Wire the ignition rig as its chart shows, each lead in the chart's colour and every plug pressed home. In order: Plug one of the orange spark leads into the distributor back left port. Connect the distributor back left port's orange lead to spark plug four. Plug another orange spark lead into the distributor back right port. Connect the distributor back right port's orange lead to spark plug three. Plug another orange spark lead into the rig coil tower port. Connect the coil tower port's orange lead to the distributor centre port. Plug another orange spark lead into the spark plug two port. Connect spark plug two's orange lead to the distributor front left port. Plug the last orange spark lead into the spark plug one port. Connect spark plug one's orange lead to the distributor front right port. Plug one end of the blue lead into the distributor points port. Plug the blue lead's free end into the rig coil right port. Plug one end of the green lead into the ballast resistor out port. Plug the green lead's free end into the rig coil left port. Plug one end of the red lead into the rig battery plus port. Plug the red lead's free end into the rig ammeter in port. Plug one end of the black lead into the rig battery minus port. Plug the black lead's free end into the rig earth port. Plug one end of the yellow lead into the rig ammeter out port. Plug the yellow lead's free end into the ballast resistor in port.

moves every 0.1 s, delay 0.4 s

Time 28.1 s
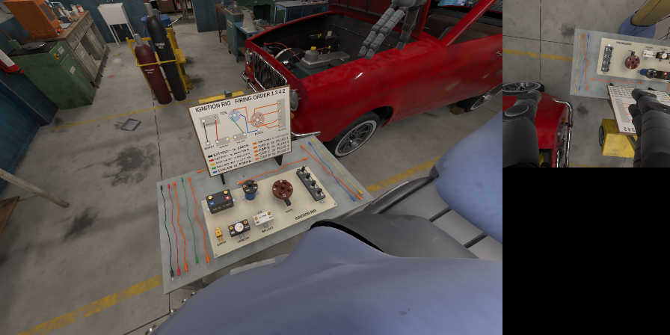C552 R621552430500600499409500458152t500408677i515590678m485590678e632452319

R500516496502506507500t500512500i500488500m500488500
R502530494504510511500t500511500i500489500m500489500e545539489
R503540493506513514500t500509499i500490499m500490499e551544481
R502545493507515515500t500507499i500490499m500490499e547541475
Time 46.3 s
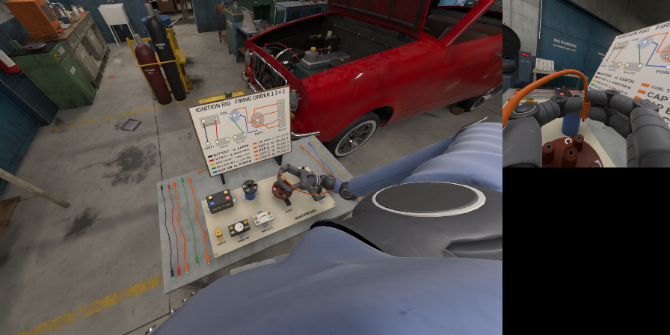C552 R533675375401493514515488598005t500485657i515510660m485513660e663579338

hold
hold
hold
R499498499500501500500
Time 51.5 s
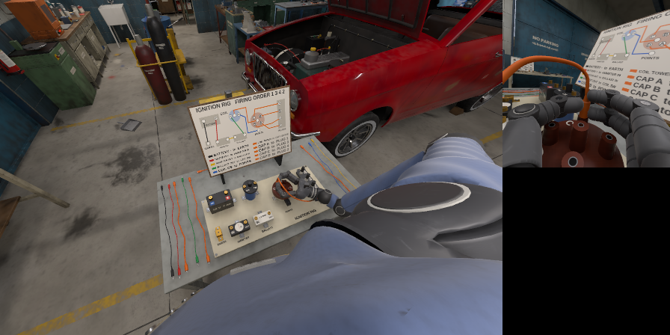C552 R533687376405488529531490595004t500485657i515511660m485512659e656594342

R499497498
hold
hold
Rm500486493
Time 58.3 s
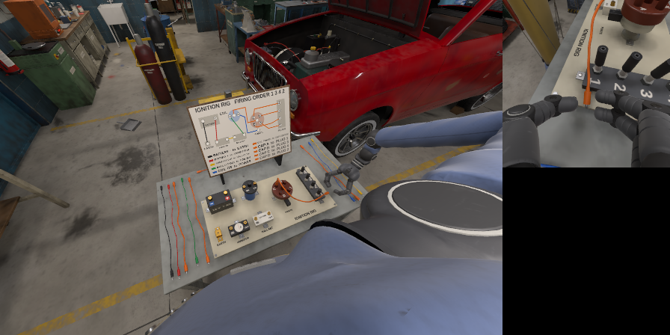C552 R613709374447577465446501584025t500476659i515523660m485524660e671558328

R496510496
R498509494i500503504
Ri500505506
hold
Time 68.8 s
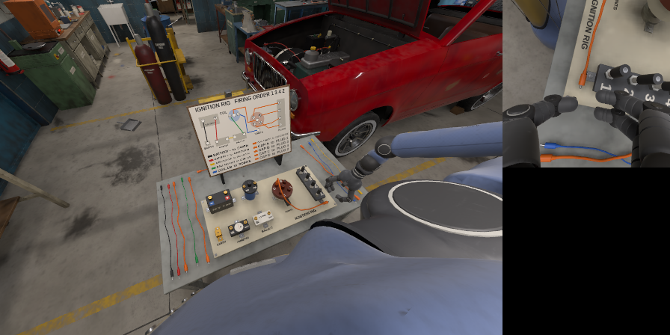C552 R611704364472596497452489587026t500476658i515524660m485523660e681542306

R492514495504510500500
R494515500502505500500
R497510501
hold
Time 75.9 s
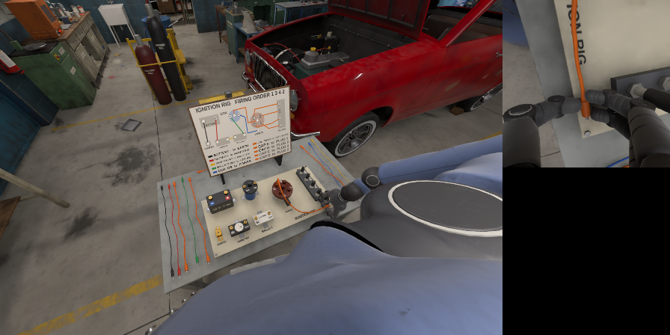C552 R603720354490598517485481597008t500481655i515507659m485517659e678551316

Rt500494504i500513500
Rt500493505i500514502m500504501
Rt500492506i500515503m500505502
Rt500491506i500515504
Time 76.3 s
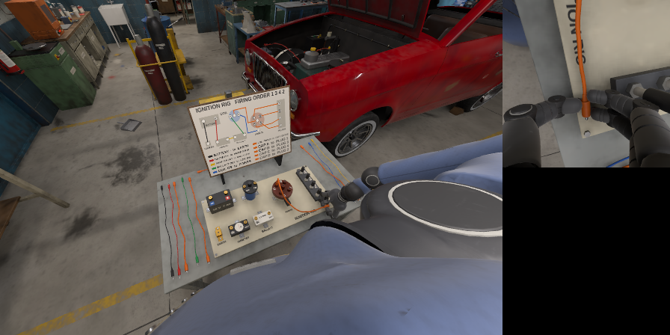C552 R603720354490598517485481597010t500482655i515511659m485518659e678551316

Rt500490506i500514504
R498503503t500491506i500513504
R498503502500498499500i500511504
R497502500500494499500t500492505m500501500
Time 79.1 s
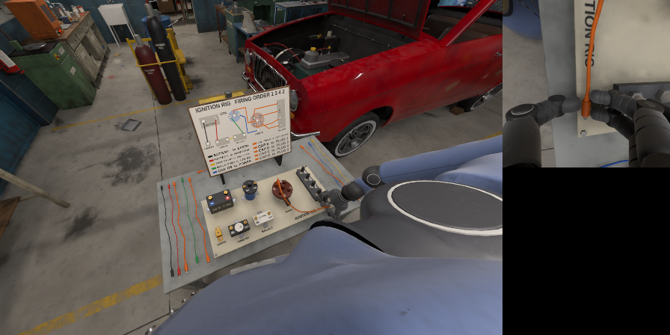C552 R602719353489598515469482594012t500481658i515514659m485517660e678550314

Rt500502498i500498499m500497499
Rt500505496i500496497m500494497
Rt500508495i500494496m500492496
Rt500508496
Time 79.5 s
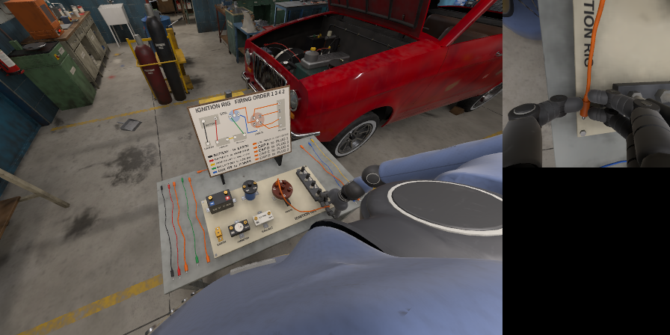C552 R602719353489598514470483594006t500484659i515511660m485514660e678550315

R499499499i500494497
R499500499
hold
R500501499
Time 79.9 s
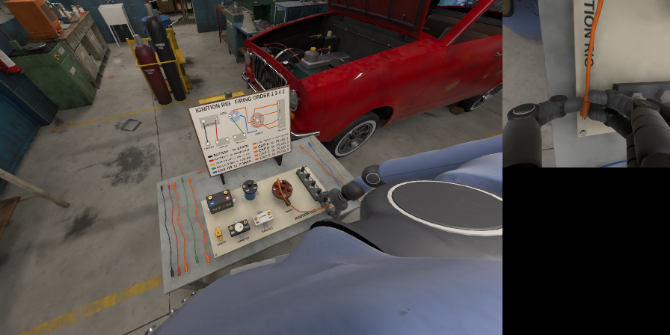C552 R602719353489598514470483594006t500484658i515511660m485513660e678550315

R500502499
hold
hold
hold
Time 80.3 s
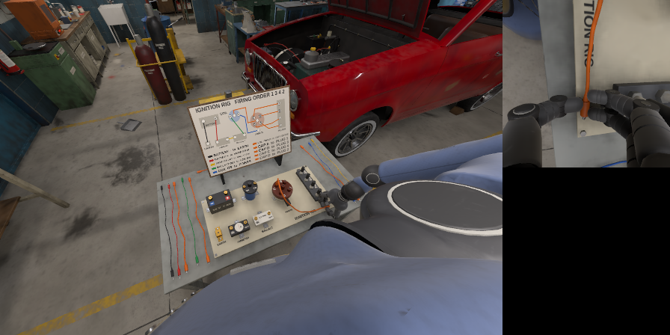C552 R602719353489598514470483594006t500484658i515511660m485513660e678550315

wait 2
R501489497500499501500t500510494i500492496m500491496e506495487
R505478495500499503500t500515491i500488494m500487494e510486473
R514471492499496508500t500516490i500488493m500486493e514478458
R522473489497493514500t500517490i500487493
R525482494495491519500i500487492m500485492
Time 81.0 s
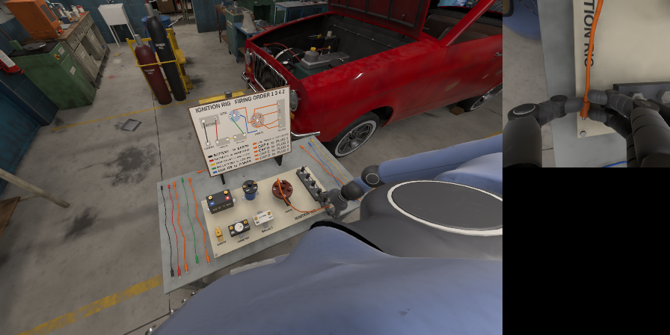C552 R602719353489598514470483594005t500484658i515510660m485513659e678550315

R522492503494489521500
R513496518491489522500
R504495531489489521500
R494492542487490520500
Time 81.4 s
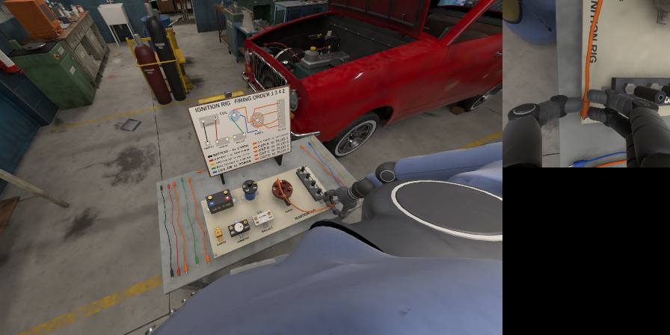C552 R607709350479597512466481592005t500484659i515510660m485513660e683541300

R487490548486492519500
R482489549486494519500
R479489547486496519500
R478490544487498520500
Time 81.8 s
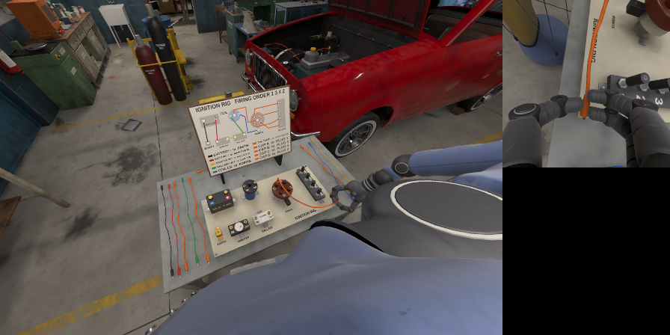C552 R612706356450587496458480589004t500484659i515510660m485513660e683541301

R478491541487500521500
R479492535488503521500
R479491530489505520500e476530533
R484492520492505516500e485525520
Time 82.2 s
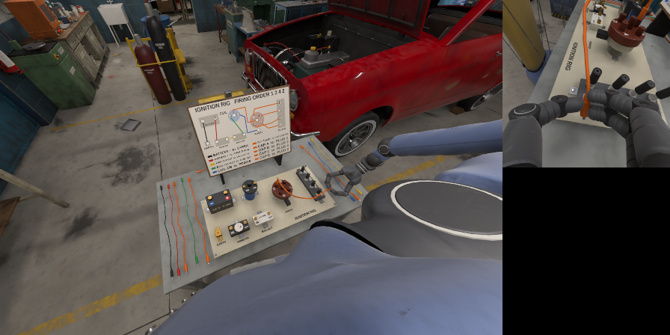C552 R606702374430568475455486588004t500485659i515510660m485513660e675553321

R489493511495504510500
R492495506497504507500
R493495506498504506500
R494496506498504506500
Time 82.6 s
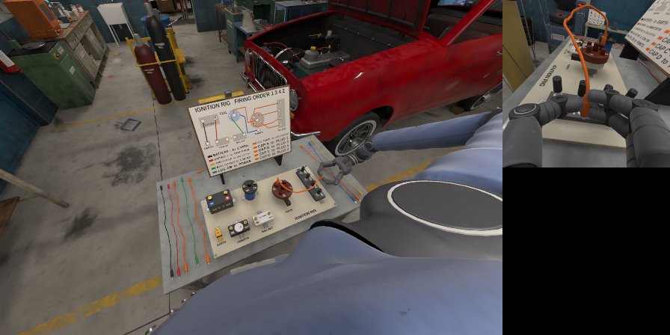C552 R598698389414540469462489592004t500485659i515510660m485513660e665565337

R494495505497504505500
R494495504498504505500
R494494504498504505500
R494494504498504504500
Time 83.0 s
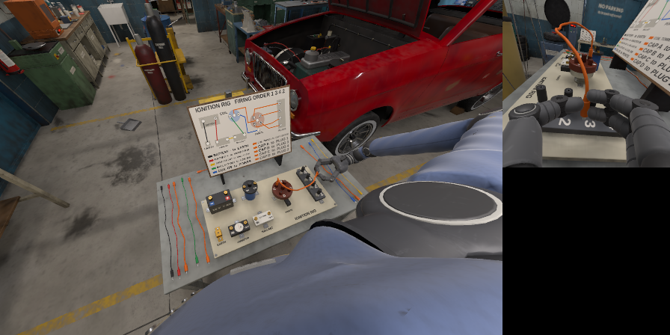C552 R594696394409528470467490594004t500485659i515510660m485513660e664571338

R494494504498504504500
R493494504499504504500
R494494503499504504500
R494493504499505504500
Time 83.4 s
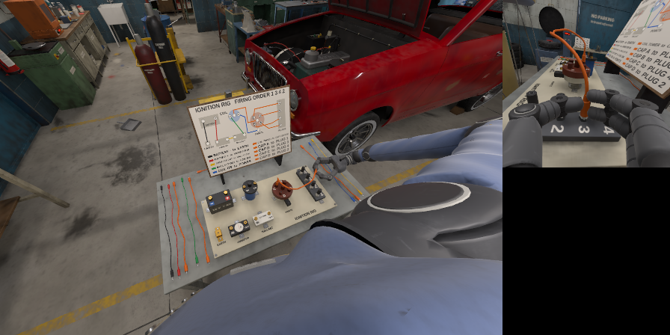C552 R592694397406521474472491596004t500485659i515510660m485513660e665576335

R493493504498505504500
R493492504498506504500
R492491504498506503500
R492491503499506503500
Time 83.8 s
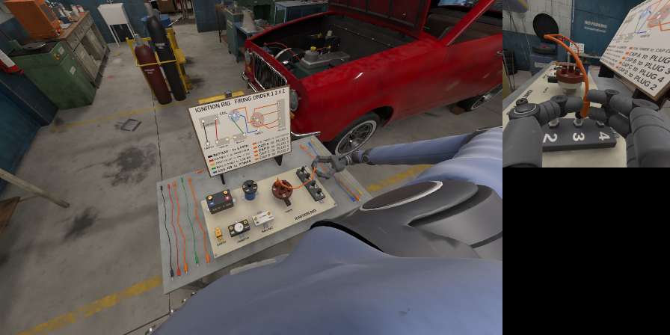C552 R590692399404515478477492597005t500484659i515510660m485513660e666580331

R491490505499507504500
R491489505498509504500
R490487504498510504500
R490486504499510504500e503511486
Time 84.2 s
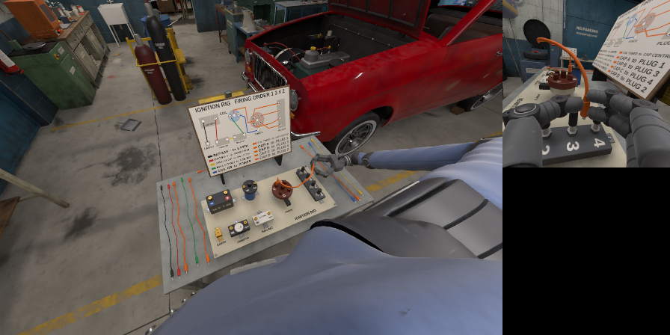C552 R587689401402510485484494599005t500484659i515510660m485513660e668584326

R489487505499510504500e503510487
R488487506498512503500
R488490504498512503500
R490496503498510503500
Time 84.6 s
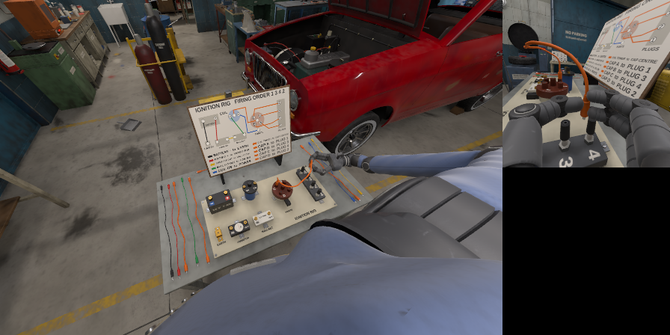C552 R583685404400506496496496600005t500484659i515510660m485513660e670587320

R493501501499506502500
R497501500500503501500
R499499500
hold
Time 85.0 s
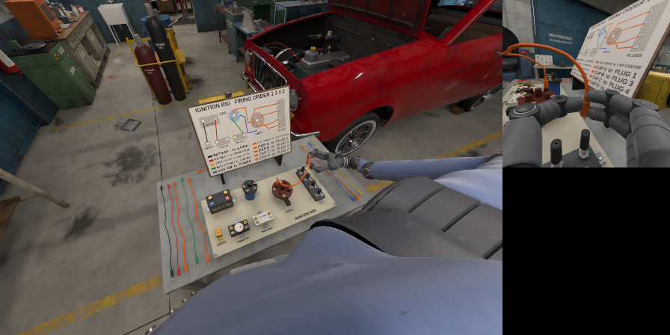C552 R578680407401502511511498599005t500484659i515510660m485513660e673587315

hold
hold
hold
hold
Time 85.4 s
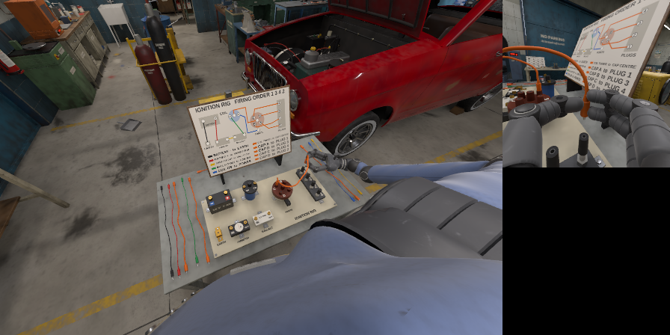C552 R577681409401500517517500599005t500484659i515510660m485513660e673589313

R499498498
hold
R499498498
R499498498
hold
R500499498
R500506499502500501500
R500513500504500502500
R499516500504500502500
R499513499
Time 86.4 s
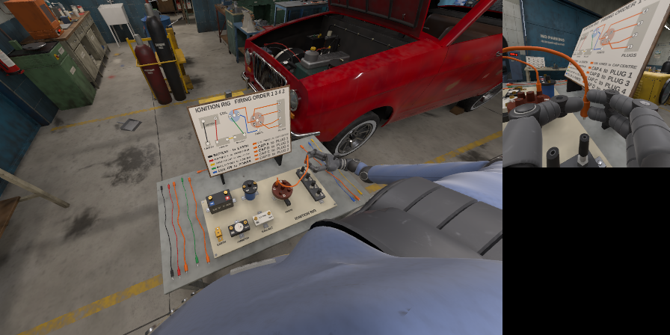C552 R577681408401500517517500599005t500484659i515510660m485513660e673589313

R499507499
R499502498
hold
hold
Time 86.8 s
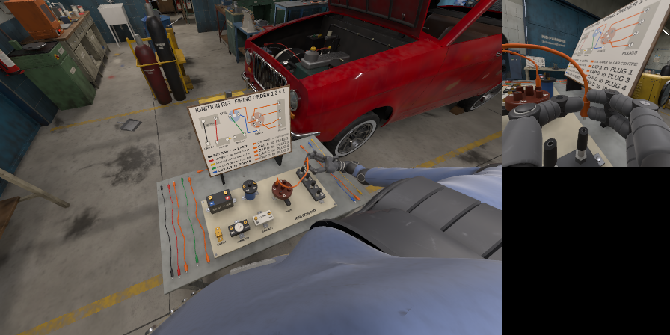C552 R577686409401497516516496599005t500484659i515510660m485513660e671596312

hold
hold
hold
R501498499
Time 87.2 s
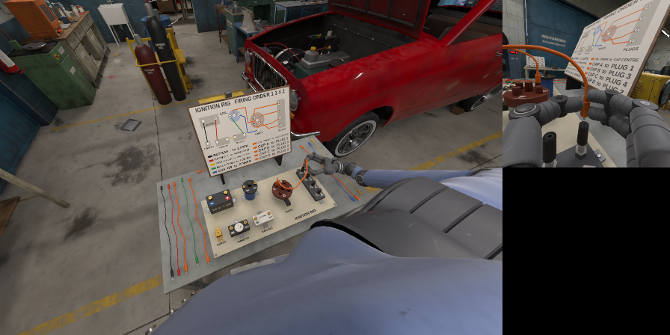C552 R577688409401497517517496599005t500484659i515510660m485513660e670598312

hold
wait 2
R501502500
R502505500
R500505500
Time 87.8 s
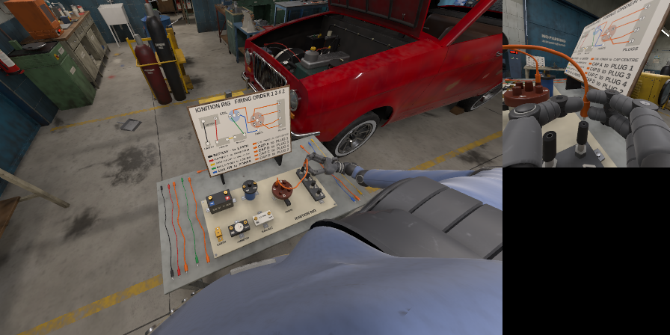C552 R577688409401497517517496599005t500484659i515510660m485513660e670598312

R498503501
R496501500
R496501499
R497501499
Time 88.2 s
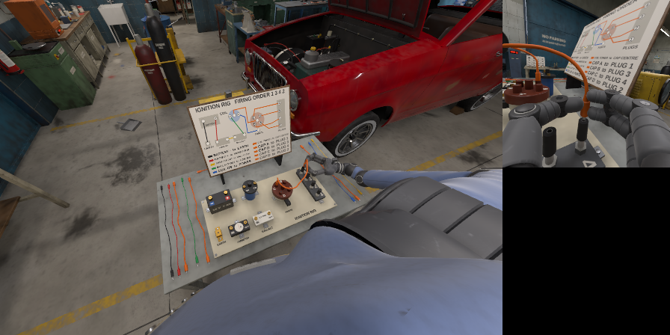C552 R578690409401497516517496599005t500484659i515510660m485513660e670600311

R499502500
R499503500
R500504499
R500506499
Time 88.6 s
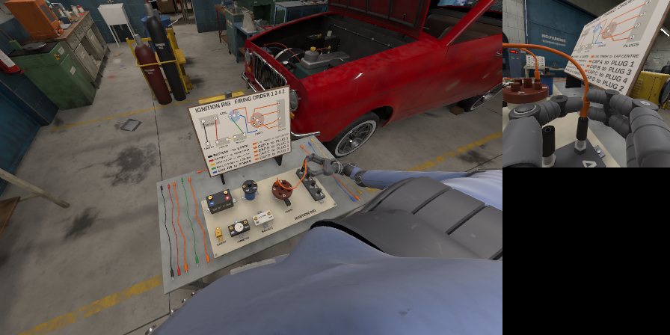C552 R577691409401497516517496599004t500484659i515510661m485513660e669601312

R500507499
R499508499
R498506500
R500506499
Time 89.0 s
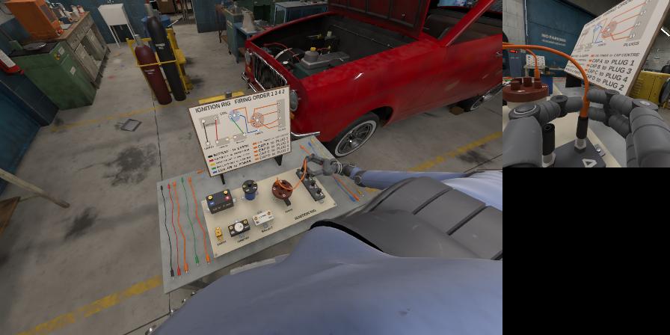C552 R577692410401498516517495599004t500484659i515510661m485512660e669602312

R502507499
hold
R499506499
hold
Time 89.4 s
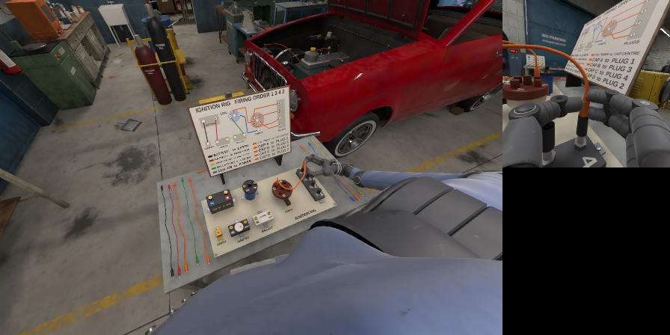C552 R577693410401497516516495599004t500484659i515510661m485512660e668604313

hold
R499501499
R499498498
R499497498
hold
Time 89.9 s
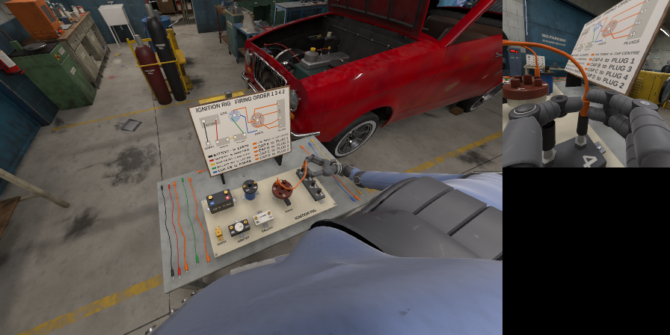C552 R577693410401497516517495599004t500484659i515510660m485512660e668604313

hold
R499498498501497500500
R499500498501494500500
R499500498500489500500
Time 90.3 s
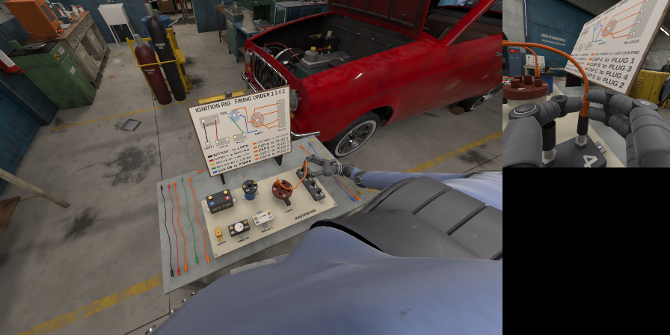C552 R577693409401498517517496599004t500484659i515510660m485512660e668603311

R498500499500486500500
R498500499500486500500
R498500499500487500500
R498500498500488500500
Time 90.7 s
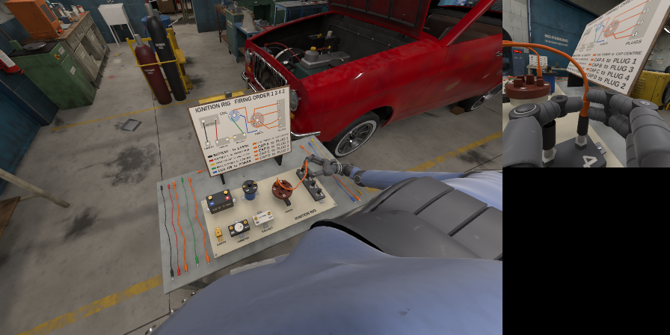C552 R577693409401497513513495599004t500484659i515510660m485513660e667603313

R498500498500489500500
R498500498499489500500
R497500498500489500500
R497500498500489499500
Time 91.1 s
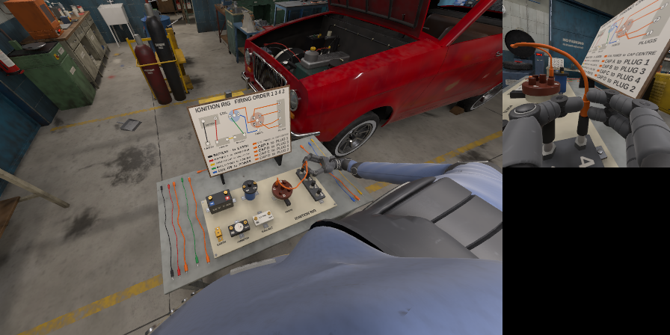C552 R577693409400497494494495600004t500484659i515510660m485513660e663603322

R497500498500488499500
R497500498500488500500
R497500499500488500500
R496500498500487500500
